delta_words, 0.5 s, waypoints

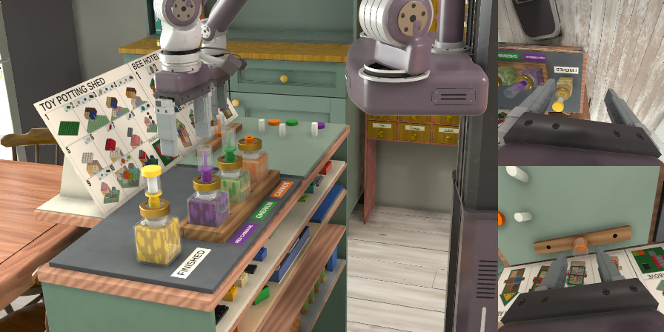R -114 557 1930, 1 100 0, -36 0 -93, 54. L -123 379 1129, -1 100 0, -48 0 -88, 94. Base. Camera 1534, -2 36 93, 100 4 0

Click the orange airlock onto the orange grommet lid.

R right 1 down 50 tipaway 0 L right 0 tipaway 0 B500500500
